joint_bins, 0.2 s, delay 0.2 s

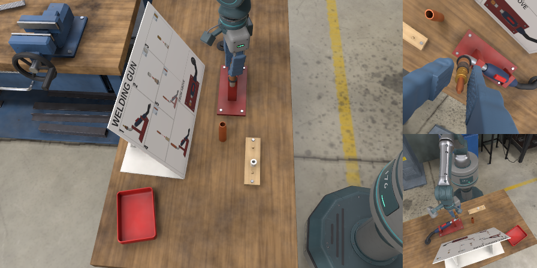R joints 16 37 75 0 68 138, 647 -179 209, 0 0 -100, 43 -90 0, 23. Torso joints 138. Base. Camera 568 440 928, 14 -47 -87, -98 -19 -6

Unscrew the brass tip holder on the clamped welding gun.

128 127 129 128 127 145 65 128 128 128 128
